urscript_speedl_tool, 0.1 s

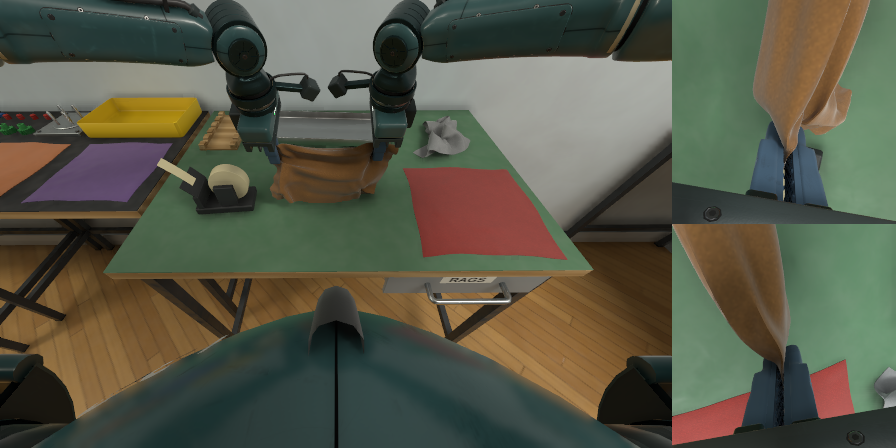R 86 284 429, 1 97 25, 0 -25 97, 3. L -123 281 415, -1 96 27, -1 27 -96, 4. Base. Head 0 50. Camera 1226, 0 77 64, 100 0 0

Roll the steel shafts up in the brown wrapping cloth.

speedl(in_tool([0.001, 0.066, -0.020, 0.00, 0.00, 0.00]), a=5) # right
rq_move(245) # right
speedl(in_tool([0.000, -0.070, -0.019, 0.00, 0.00, 0.00]), a=5) # left
rq_move(255) # left
set_base([0.000, 0.000, 0.00])
set_head([0.00, 0.00])
